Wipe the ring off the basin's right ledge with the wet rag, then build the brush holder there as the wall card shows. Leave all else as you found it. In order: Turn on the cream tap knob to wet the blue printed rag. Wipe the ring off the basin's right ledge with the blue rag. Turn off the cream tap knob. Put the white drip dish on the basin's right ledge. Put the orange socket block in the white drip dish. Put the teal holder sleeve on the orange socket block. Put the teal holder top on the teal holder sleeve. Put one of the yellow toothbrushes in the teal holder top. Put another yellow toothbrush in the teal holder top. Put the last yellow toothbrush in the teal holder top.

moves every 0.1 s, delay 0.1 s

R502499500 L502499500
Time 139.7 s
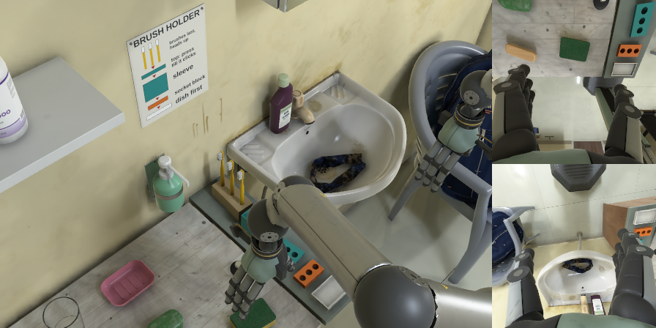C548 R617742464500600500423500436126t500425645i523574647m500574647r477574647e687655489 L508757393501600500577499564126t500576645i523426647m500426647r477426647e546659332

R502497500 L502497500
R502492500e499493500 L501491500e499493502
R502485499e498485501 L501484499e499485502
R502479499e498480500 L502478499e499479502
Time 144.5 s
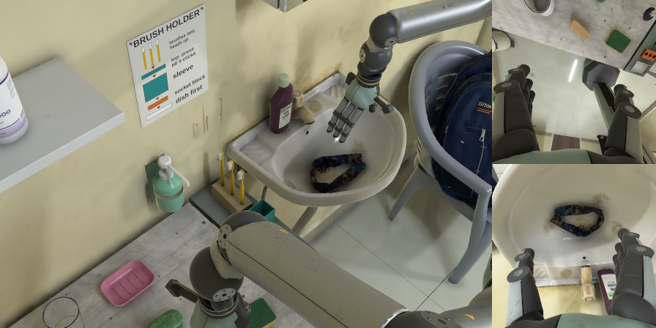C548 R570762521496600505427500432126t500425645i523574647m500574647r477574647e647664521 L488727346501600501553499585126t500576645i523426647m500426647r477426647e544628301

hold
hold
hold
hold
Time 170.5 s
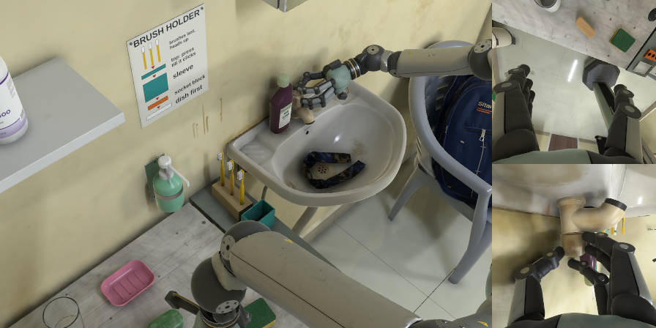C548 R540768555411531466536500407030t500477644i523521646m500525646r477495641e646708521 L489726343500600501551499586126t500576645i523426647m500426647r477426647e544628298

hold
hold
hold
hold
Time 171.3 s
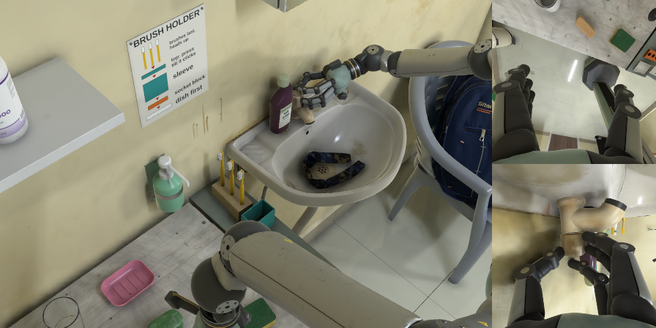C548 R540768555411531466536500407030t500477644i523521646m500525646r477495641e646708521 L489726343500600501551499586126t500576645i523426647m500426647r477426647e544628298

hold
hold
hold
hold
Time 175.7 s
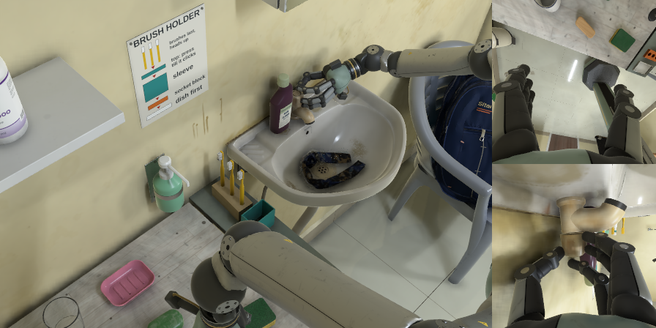C548 R540768555411531466536500407030t500477644i523521646m500525646r477495641e646708521 L489726343500600501551499586126t500576645i523426647m500426647r477426647e544628298

hold
hold
hold
hold
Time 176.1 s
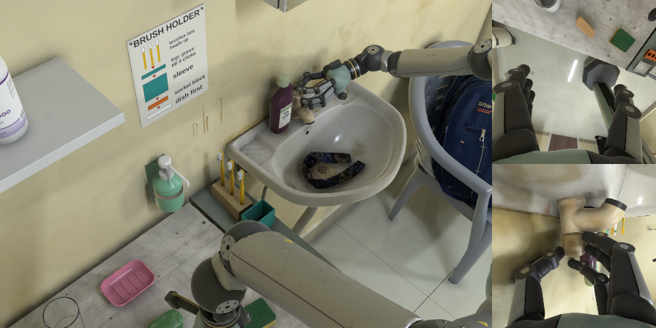C548 R539768555411531466536500407030t500477644i523521646m500525646r477495641e646708521 L489726343500600501551499586126t500576645i523426647m500426647r477426647e544628298

hold
hold
hold
hold
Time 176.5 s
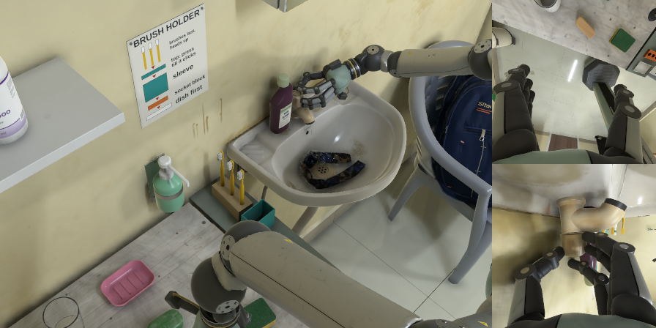C548 R539768555411531466536500407030t500477644i523521646m500525646r477495641e646708521 L489726343500600501551499586126t500576645i523426647m500426647r477426647e544628298

hold
hold
hold
hold
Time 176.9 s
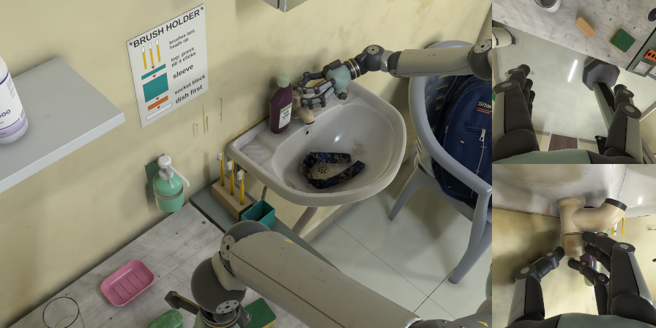C548 R539768555411531466536500407030t500477644i523521646m500525646r477495641e646708521 L489726343500600501551499586126t500576645i523426647m500426647r477426647e544628298

hold
hold
hold
hold
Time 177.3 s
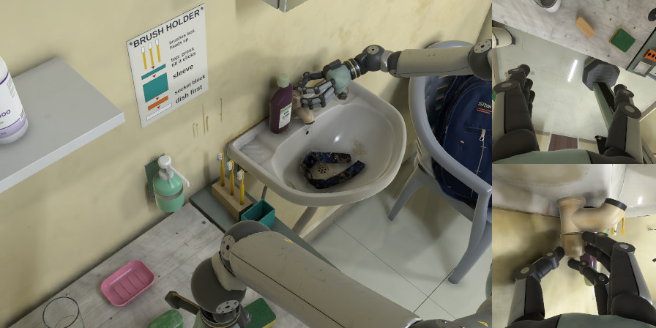C548 R539768555411531466536500407030t500477644i523521646m500525646r477495641e646708521 L489726343500600501551499586126t500576645i523426647m500426647r477426647e544628298

hold
hold
hold
hold
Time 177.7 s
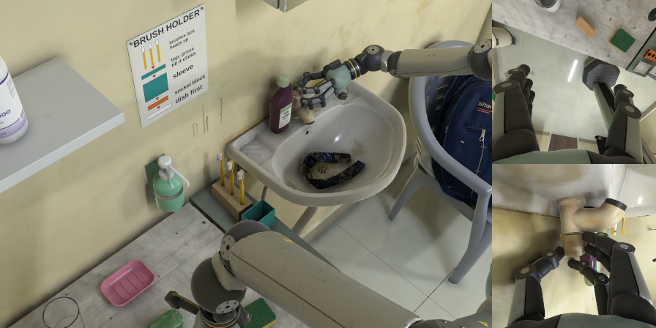C548 R539768555411531466536500407030t500477644i523521646m500525646r477495641e646708521 L489726343500600501551499586126t500576645i523426647m500426647r477426647e544628298

hold
hold
hold
hold
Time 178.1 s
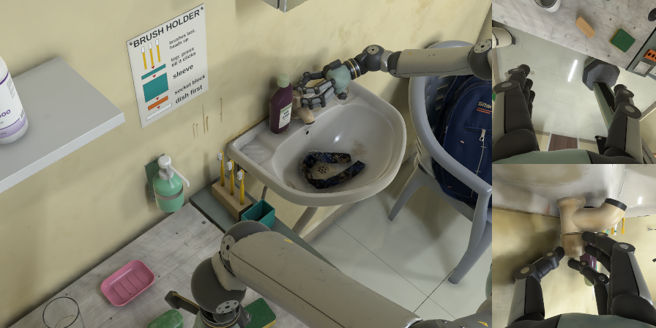C548 R539768555411531466536500407030t500477644i523521646m500525646r477495641e646708521 L489726343500600501551499586126t500576645i523426647m500426647r477426647e544628298

hold
hold
hold
hold
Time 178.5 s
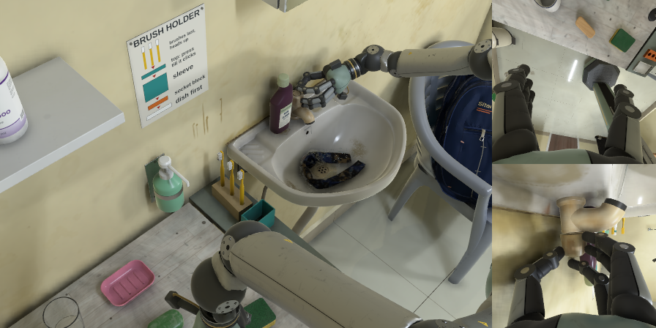C548 R539768555411531466536500407030t500477644i523521646m500525646r477495641e646708521 L489726343500600501551499586126t500576645i523426647m500426647r477426647e544628298

hold
hold
hold
hold
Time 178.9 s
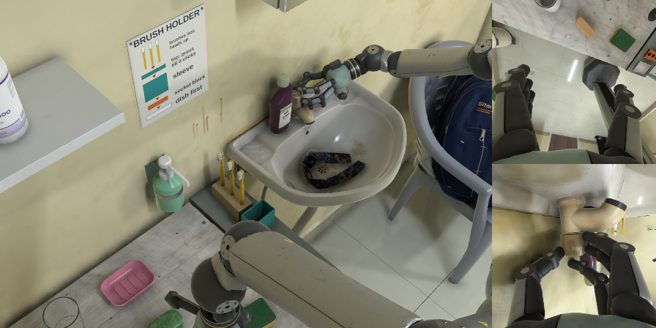C548 R539768555411531466536500407030t500477644i523521646m500525646r477495641e646708521 L489726343500600501551499586126t500576645i523426647m500426647r477426647e544628298

hold
hold
hold
hold
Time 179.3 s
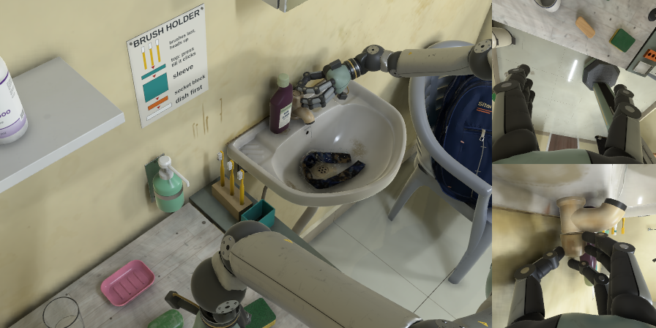C548 R539768555411531466536500407030t500477644i523521646m500525646r477495641e646708521 L489726343500600501551499586126t500576645i523426647m500426647r477426647e544628298

hold
hold
hold
hold
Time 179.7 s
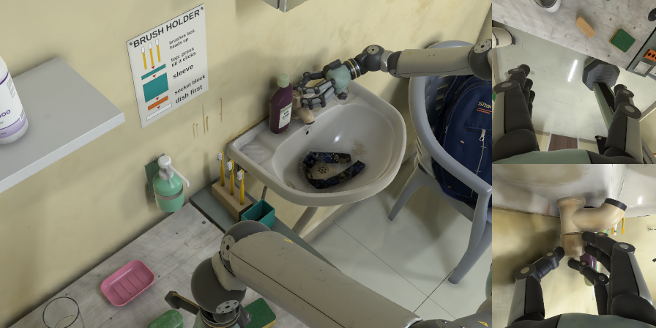C548 R539768555411531466536500407030t500477644i523521646m500525646r477495641e646708521 L489726343500600501551499586126t500576645i523426647m500426647r477426647e544628298

hold
hold
hold
hold
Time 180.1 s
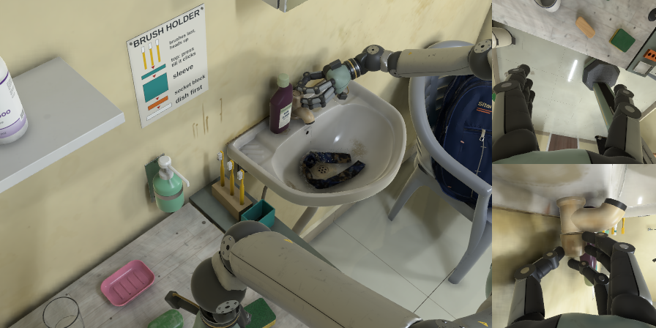C548 R539768555411531466536500407030t500477644i523521646m500525646r477495641e646708521 L489726343500600501551499586126t500576645i523426647m500426647r477426647e544628298

hold
hold
hold
hold
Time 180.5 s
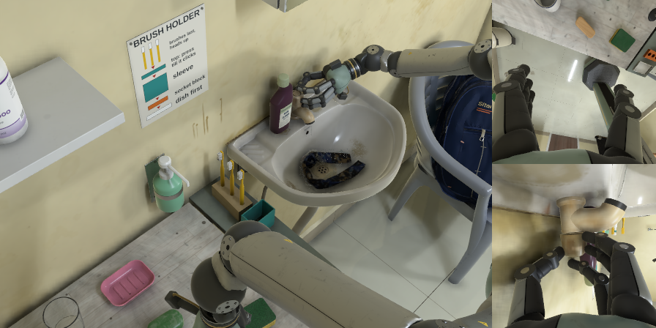C548 R539768555411531466536500407030t500477644i523521646m500525646r477495641e646708521 L489726343500600501551499586126t500576645i523426647m500426647r477426647e544628298

hold
hold
hold
hold
